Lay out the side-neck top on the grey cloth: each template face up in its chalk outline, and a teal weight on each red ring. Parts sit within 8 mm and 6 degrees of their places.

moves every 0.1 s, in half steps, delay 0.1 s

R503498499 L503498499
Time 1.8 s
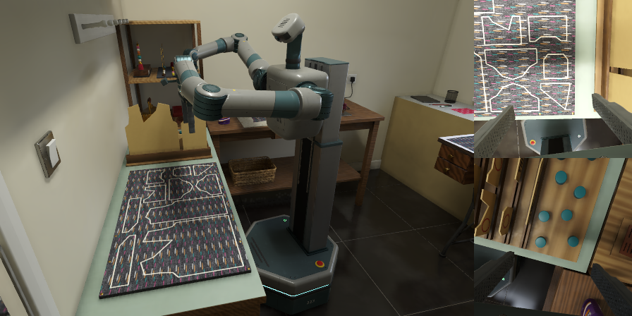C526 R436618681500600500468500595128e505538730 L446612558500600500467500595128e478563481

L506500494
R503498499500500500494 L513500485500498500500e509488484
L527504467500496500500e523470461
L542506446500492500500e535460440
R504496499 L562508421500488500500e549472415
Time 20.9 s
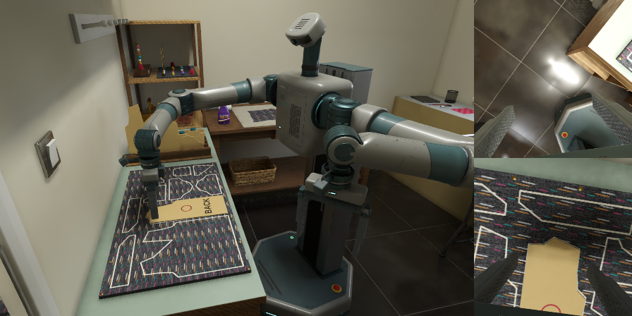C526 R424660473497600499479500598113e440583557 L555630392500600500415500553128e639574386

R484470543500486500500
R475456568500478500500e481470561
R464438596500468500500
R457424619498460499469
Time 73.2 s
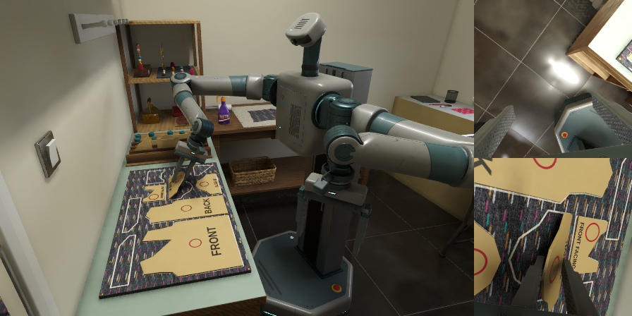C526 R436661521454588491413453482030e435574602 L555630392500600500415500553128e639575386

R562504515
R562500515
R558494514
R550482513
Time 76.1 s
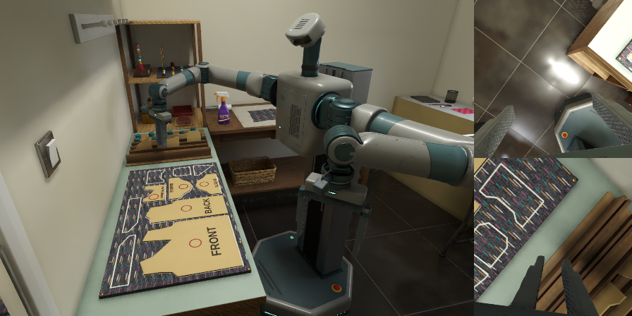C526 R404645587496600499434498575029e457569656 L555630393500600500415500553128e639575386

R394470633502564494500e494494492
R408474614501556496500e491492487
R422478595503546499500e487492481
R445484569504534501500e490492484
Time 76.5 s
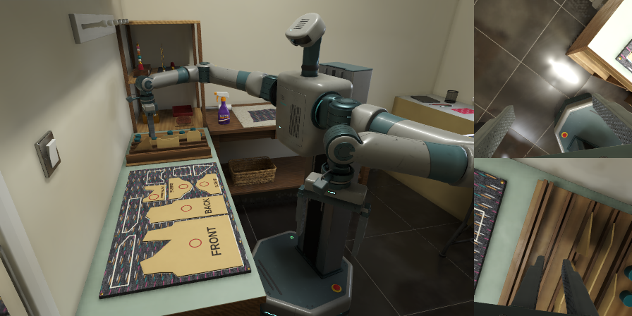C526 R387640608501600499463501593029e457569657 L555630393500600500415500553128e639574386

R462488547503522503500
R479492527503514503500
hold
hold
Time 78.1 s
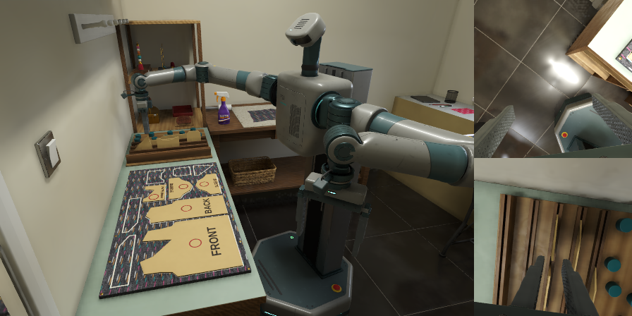C526 R379640618500600500480500598029e456569655 L555630393500600500415500553128e639574386

R502584501
R502580501
R502572501
R503554499
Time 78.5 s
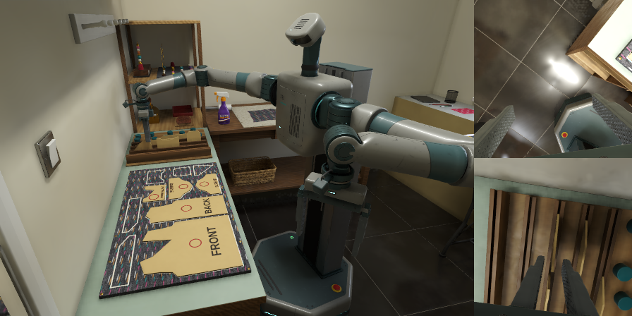C526 R379653618500600500480500598029e455574655 L555630393500600500415500553128e639574386

R503538499
R503520499
hold
R502502501
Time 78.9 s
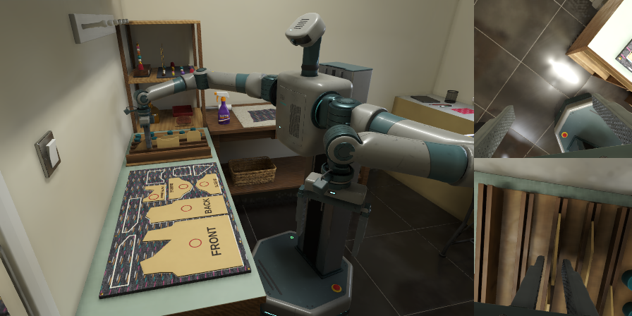C526 R379660617500600500480500598029e455577654 L555630393500600500415500553128e639574386

hold
R502498501500500500470
hold
hold
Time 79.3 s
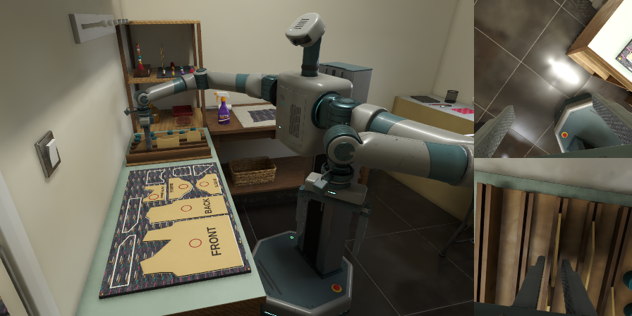C526 R379661617500600500480500598012e455577654 L555630393500600500415500553128e639574386

hold
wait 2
R502484501e497488497
R502464501 Le499502497
R502430501
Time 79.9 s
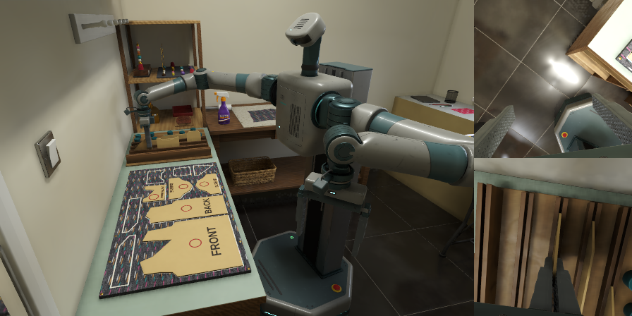C526 R379660617500600500480500598003e455577654 L555630393500600500415500553128e639574386

R507404498500498500500
R516390490500490500500e510458509
R533396483500482500500e512460514
R553418470500468500500e520468523
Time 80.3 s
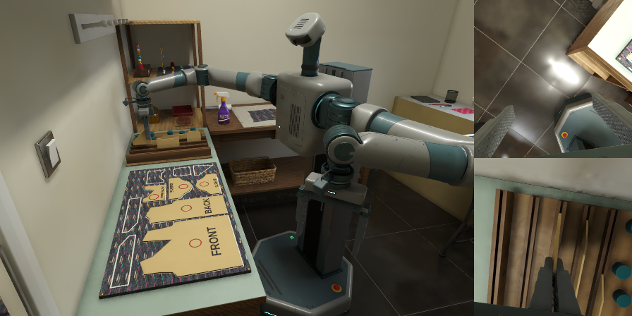C526 R380646617499600500477500597003e456572655 L555630393500600500415500553128e639575386

R576444459502454501500e523482528
R597476442502438501500e526490531
R616500429502426501500
R627518420502418501500
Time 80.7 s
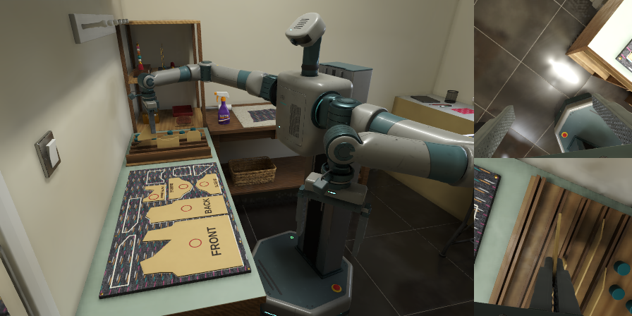C526 R392638610498600501454498589003e460568660 L555630393500600500415500553128e639575386

R634526414503414503500
R635530410503412505500
R636532406504412508500
R635532403503410509500e495504494
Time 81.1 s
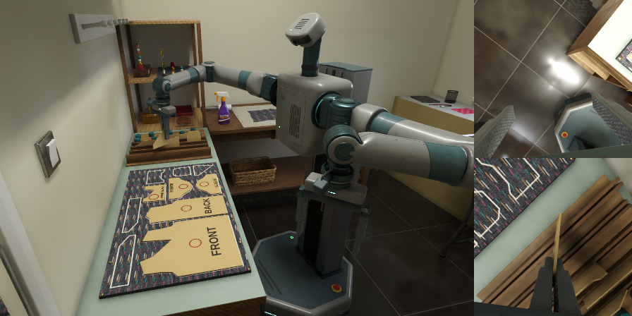C526 R411642596495600502420495559003e463569664 L555630393500600500415500553128e639575386

R633534401503410511500 Le498498499
R629532402503414511500
R621528406502418513500
R606526415503430511500
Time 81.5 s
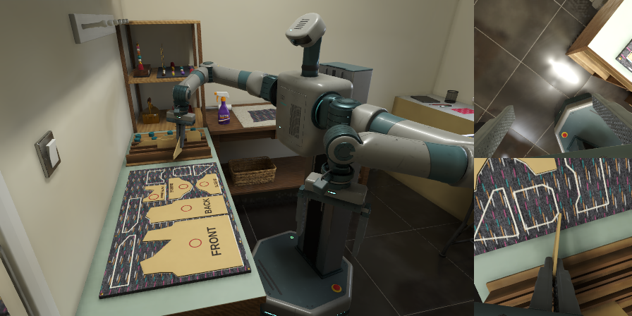C526 R431647581487599501402487516003e462570663 L555630393500600500415500553128e639575386

R589520429501440511500
R565514447500456506500
R544510466499470504500
R527506481
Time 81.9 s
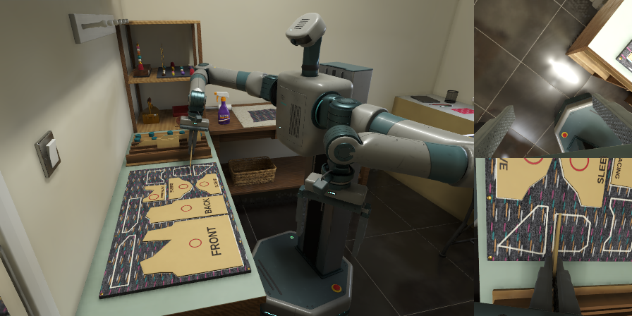C526 R444650570482598497403482485003e457571656 L555630392500600500415500553128e639574386

R513502491499492502500
hold
R502498501
hold
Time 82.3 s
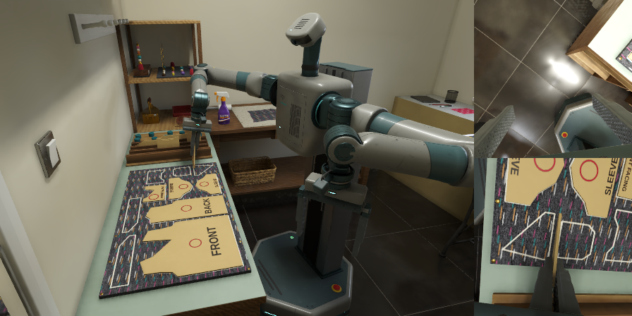C526 R446651568481598496404481480003e455571655 L555630393500600500415500553128e639574386

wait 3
R501500503
hold
hold
R501506503
R501516503
R501532503
R501544503
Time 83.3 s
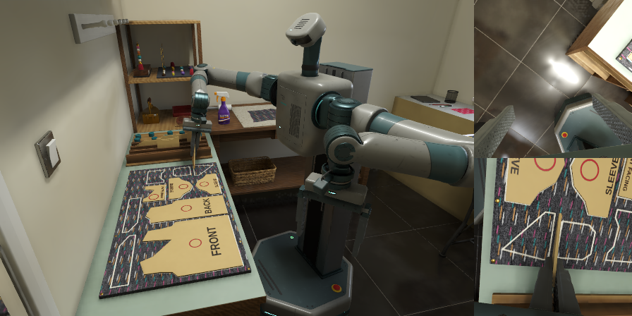C526 R446652568481598496404481480003e455572655 L555630393500600500415500553128e639574386

R501544503
R501536503
hold
R502510501500500500521
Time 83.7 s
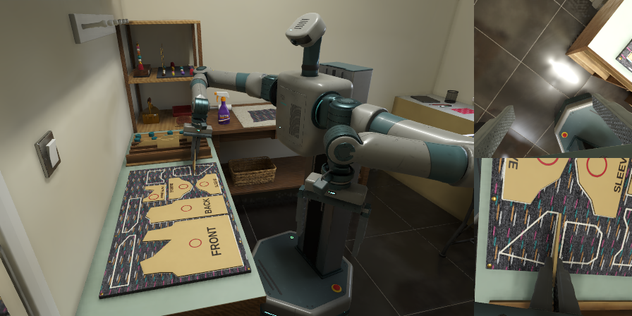C526 R446658569481598497404481480003e455575654 L555630393500600500415500553128e639574386

hold
hold
hold
R501502503
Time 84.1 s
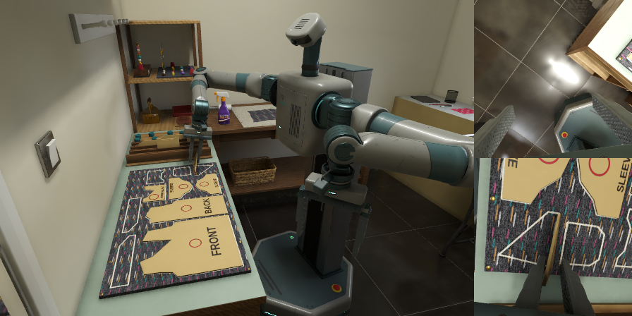C526 R446660568481598497404481480024e455576654 L555630393500600500415500553128e639574386

R505518504501500490500
R510536503502500480504
R513542504505500470500
R516536503506500468505
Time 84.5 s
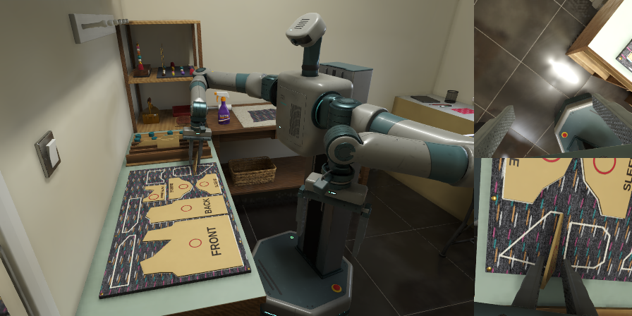C526 R447663569487599497403487480028e454577653 L555630393500600500415500553128e639574386

R521522507506500475500
R529514507503500484524
R535502509503500490500e498496499
R537498509502500494519
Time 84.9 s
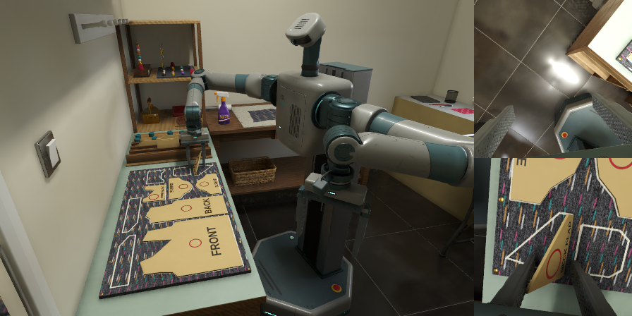C526 R450667569500600500402500479058e453578652 L555630392500600500415500553128e639574386

R533496508502500494500
R529496507502500494513
R521496507
R517496505499500496508
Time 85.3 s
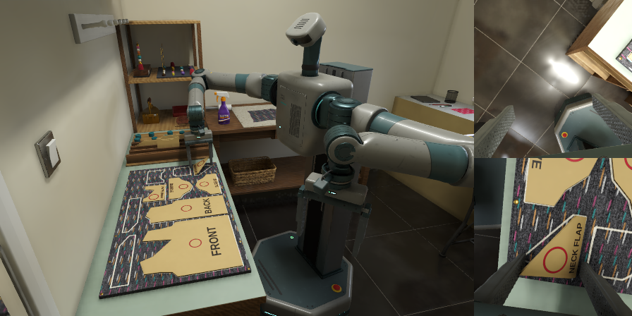C526 R455667570504600501402504480090e453578652 L555630393500600500415500553128e639574386

hold
hold
hold
hold
R501492503
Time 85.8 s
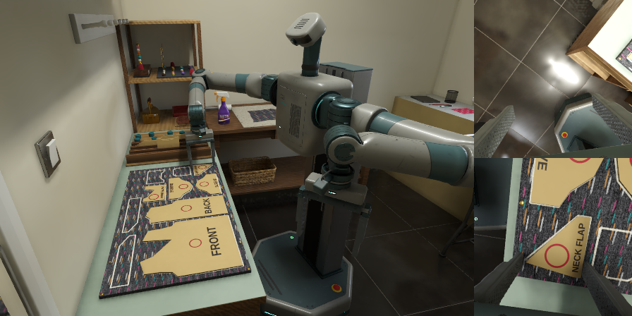C526 R457666571505600501402505480098e454578652 L555630393500600500415500553128e639574386

R501482503
R501468503
R502460501
R502462501
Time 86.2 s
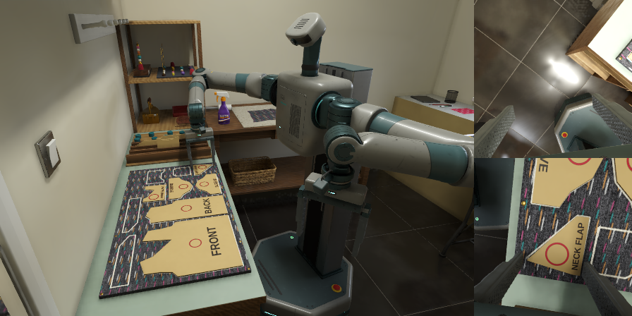C526 R457664571505600501402505480098e454577653 L555630393500600500415500553128e639574386

R502470501
R501480503
hold
hold
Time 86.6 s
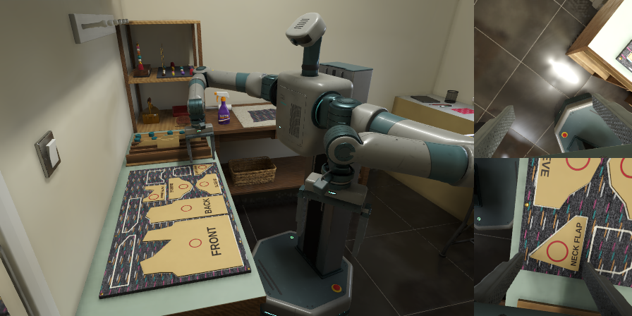C526 R457659571505600501402505480098e455575654 L555630393500600500415500553128e639574386

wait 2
R493496508500506500500
R481492519500516500500
R463486539501532503500
R442478559501548503500
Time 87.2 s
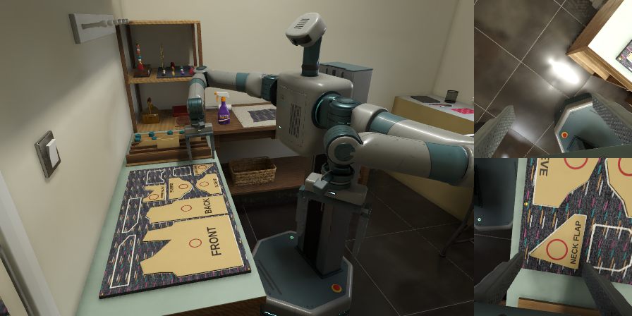C526 R456658572505600501402505482098e455574655 L555630392500600500415500553128e639574386

R418470583503570503500e552488562
R397464602503588503460e560488569
R384458617503600503460e560490563
R376456625503608505460e556494555
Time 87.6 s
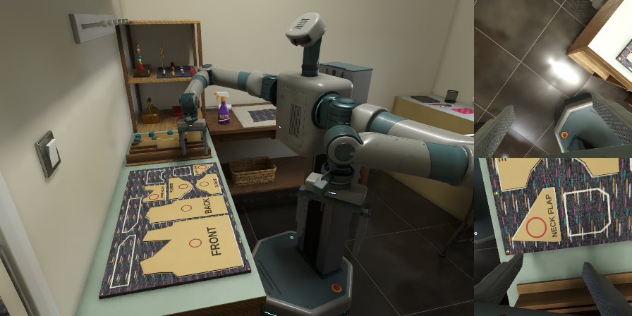C526 R445655582504600500401504514094e463573663 L555630393500600500415500553128e639574386

R372454630503610505466e547494544
R372454630503610505500
R376456625503606505500
R384464617503600505500
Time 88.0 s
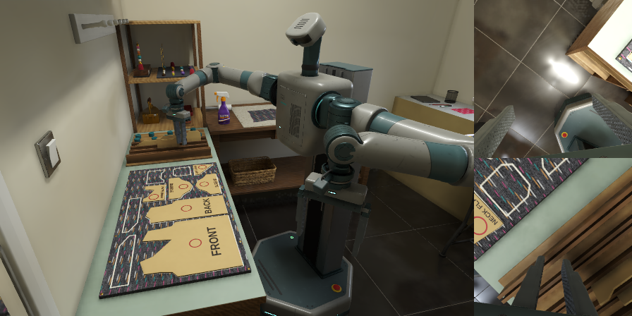C526 R425648602503600500425502566029e471572672 L555630393500600500415500553128e639574386

R402478600503586503500
R420492582503570503500
R444504558501550503500
R463512537501532503500
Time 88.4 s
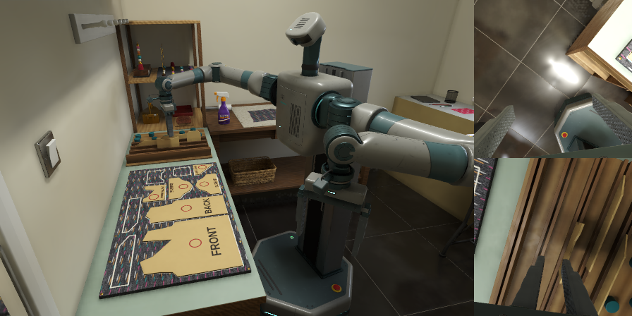C526 R409644618501600499465501594029e473572673 L555630393500600500415500553128e639574386

R481514521
R491514510501508503500
hold
hold
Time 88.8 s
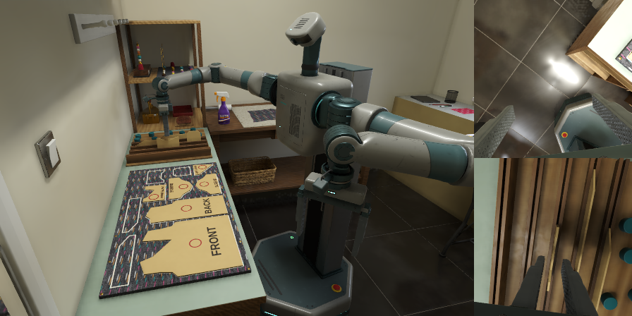C526 R404646623501600500479501598029e473573673 L555630393500600500415500553128e639574386

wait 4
R503498499
hold
hold
R502506501
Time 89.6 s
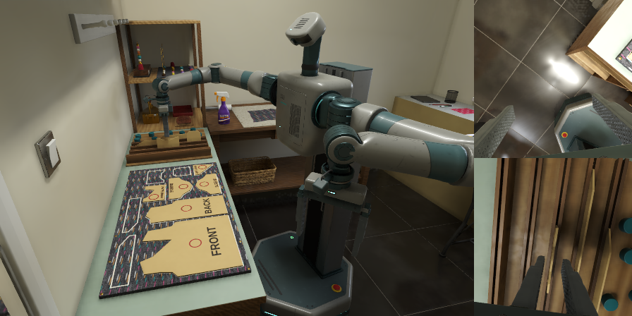C526 R404647623500600500479500598029e472573673 L555630393500600500415500553128e639574386

R502516501
R502536501
R502552501
R502562501
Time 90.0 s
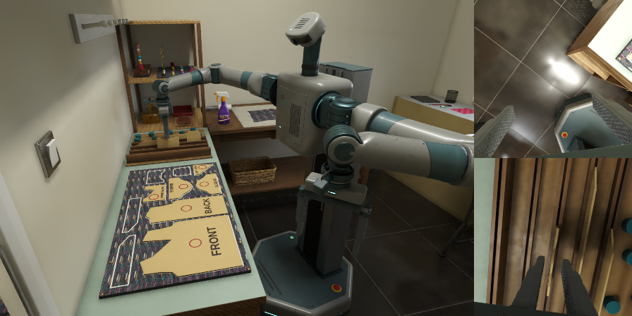C526 R404650623500600500479500598029e472573673 L555630393500600500415500553128e639574386

R502562501e494508494 Le498502499
R502548501
R502534501
hold
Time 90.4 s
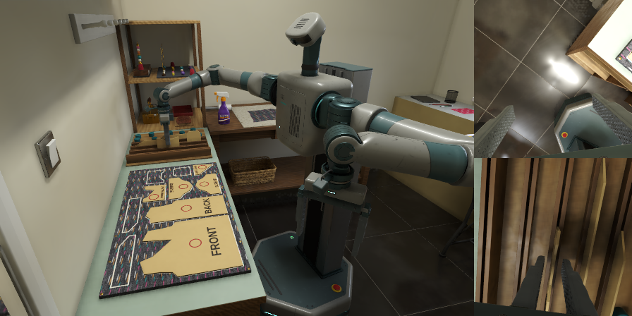C526 R404659623500600500479500598029e471575672 L555630393500600500415500553128e639574386

hold
hold
hold
R503498499500500500471
hold
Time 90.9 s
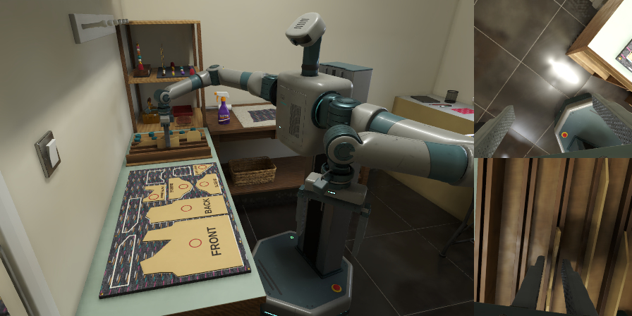C526 R404661623500600500479500598029e471575672 L555630393500600500415500553128e639574386

hold
R502498501
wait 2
R502482501
R502462501
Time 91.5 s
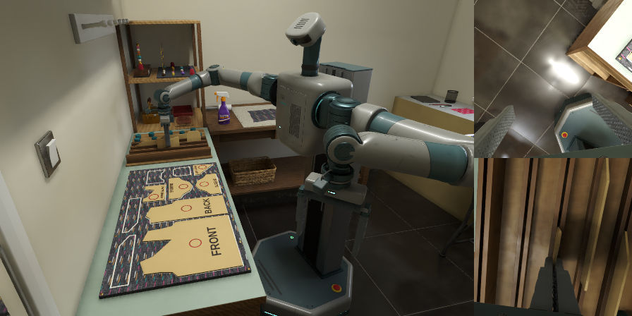C526 R404661623500600500479500598003e471575672 L555630393500600500415500553128e639574386

R501426498
R502398494500496500500
R499388477500486500500
R499398456502474501500
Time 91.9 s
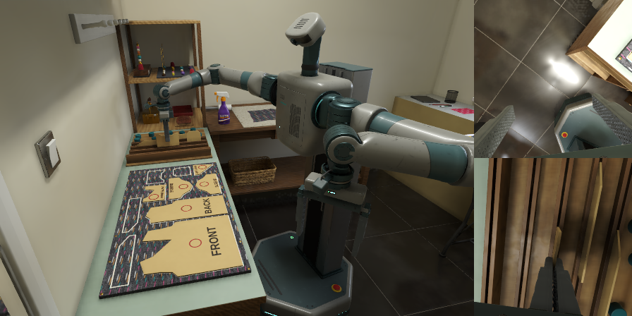C526 R404652622500600500479500598003e472574673 L555630393500600500415500553128e639574386

R495424423503456503500e460468460
R491452393505440506500
R488484362508422509500
R489510340510410514500
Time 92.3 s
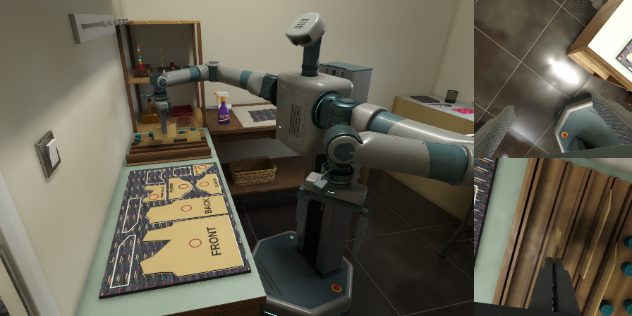C526 R403639613499600501461499592003e468569668 L555630393500600500415500553128e639574386

R489526325514400523500
R493534320517396533500e426496402
R495536319518396543500e435498407
R498538324518400550500e441500406
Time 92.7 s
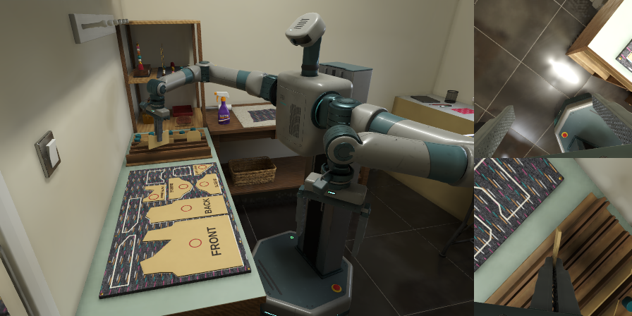C526 R401642587487599505422486561003e456568655 L555630393500600500415500553128e639574386

R500538332516404555500
R500536345514412557500
R501532368509424553500
R502526394505438545500
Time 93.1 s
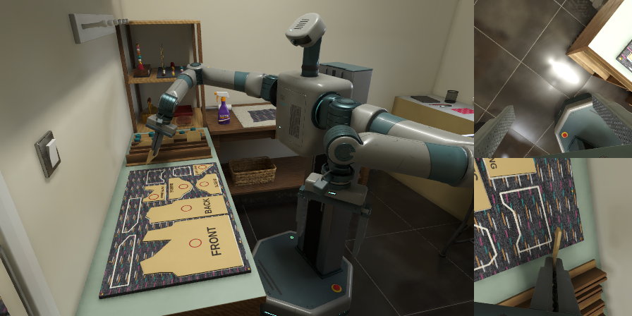C526 R400648561458591502410459513003e447569641 L555630392500600500415500553128e639575386

R502518425502456534500
R502512453501470523500
R501506475
hold
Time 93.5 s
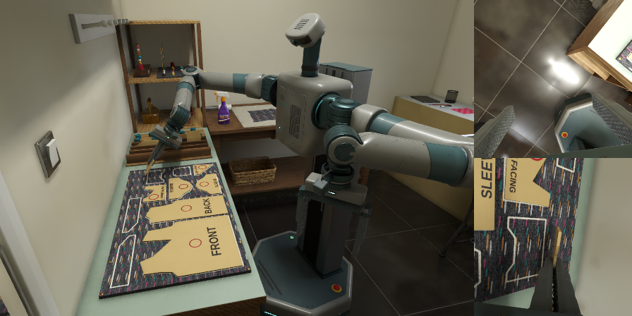C526 R400652546442580490421441487003e444573635 L555630392500600500415500553128e639575386

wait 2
R502498501
hold
R502500501
R501506503
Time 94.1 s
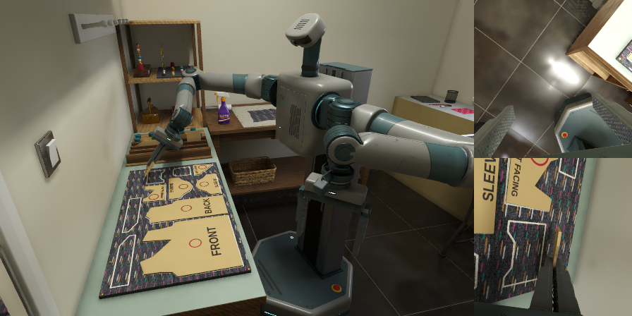C526 R400652545440579488423439484003e444574634 L555630392500600500415500553128e639575386

R501516503
R501532503
R501544503
R501544503e496518492
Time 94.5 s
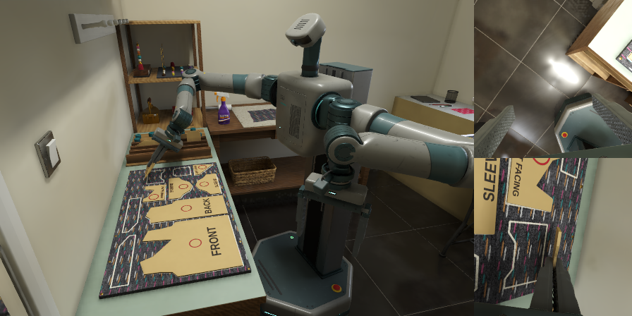C526 R400654545440579488423439484003e444575634 L555630392500600500415500553128e639575386

R499534502e497516491
R501520503
R501510503500500500521
hold
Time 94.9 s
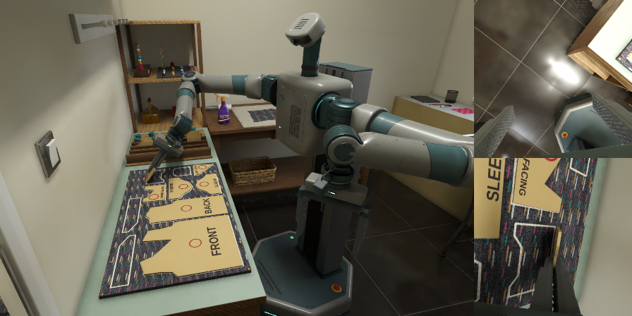C526 R400660545440579488423439484003e443578633 L555630392500600500415500553128e639574386

hold
hold
hold
R507500504
R515500505
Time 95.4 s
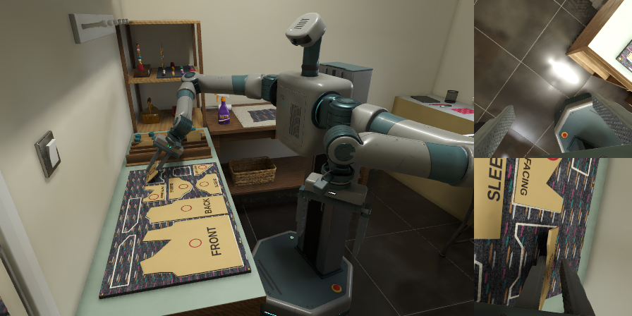C526 R400661545440579488423439484024e443578633 L555630392500600500415500553128e639574386

R531502509
R543504511
R553500512
R555494513
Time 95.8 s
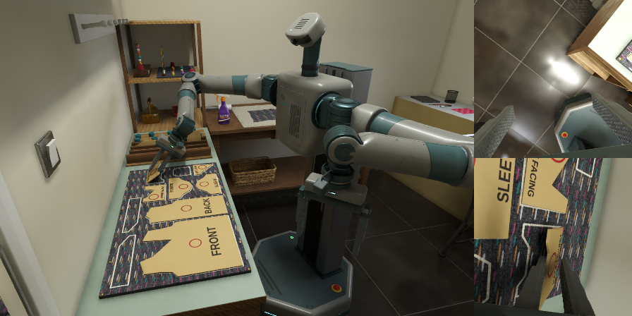C526 R403661546440579488423439484024e444579634 L555630392500600500415500553128e639574386

R551482512
R543472511
R532470510
R523474507e501486503
